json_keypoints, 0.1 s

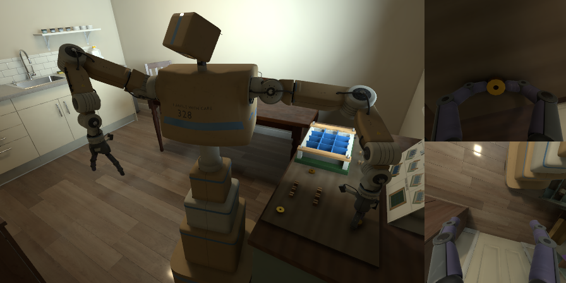R 295 -367 148, 0 0 -100, 0 100 0, 126, tips 0 -74 146, 0 74 147. L 220 627 11, 0 0 -100, -87 50 0, 26, tips 0 23 130, 0 -20 131. Base. Camera 910 327 713, -82 -28 -49, -29 96 -6
{"right": {"points": [295.4, -367.3, 268.1, 295.1, -440.4, 148.1, 295.2, -294.3, 148.1], "thumb": [0.0, -74.4, 146.1], "index": [0.0, 73.6, 146.7]}, "left": {"points": [220.4, 626.7, 130.9, 200.6, 638.5, 10.9, 240.2, 615.6, 10.8], "thumb": [0.0, 22.7, 130.0], "index": [0.0, -19.6, 130.7]}, "base": [0.0, 0.0, 0.000]}

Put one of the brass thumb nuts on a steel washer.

{"right": {"points": [295.6, -367.1, 268.2, 295.3, -440.2, 148.1, 295.3, -294.1, 148.2]}, "left": {"points": [220.4, 626.7, 130.8, 207.9, 634.3, 10.8, 232.8, 619.8, 10.8], "thumb": [0.0, 16.7, 127.0], "index": [0.0, -9.6, 125.7]}, "base": [0.2, 0.0, 0.000]}
